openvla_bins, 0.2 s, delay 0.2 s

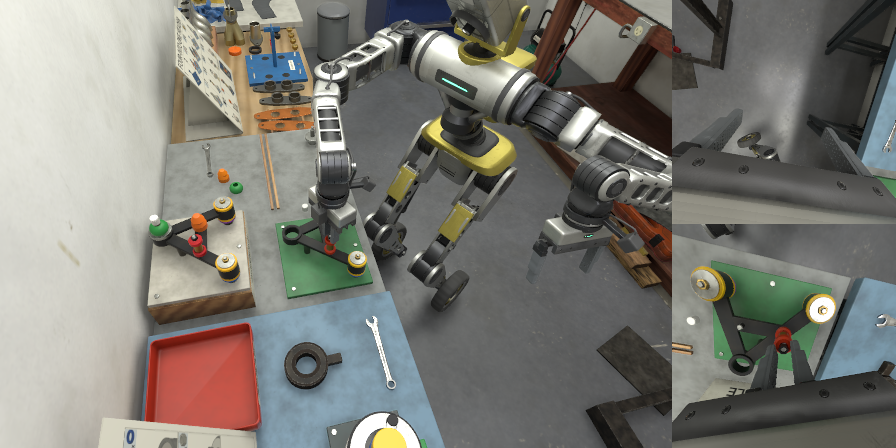R -12 23 891, -3 63 78, 61 63 -48, 19. L 440 93 753, 2 80 59, -98 15 -16, 110. Base. Camera 836, 3 -63 -78

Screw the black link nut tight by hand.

128 128 128 128 128 128 44 128 128 128 128 128 128 255 128 128 128
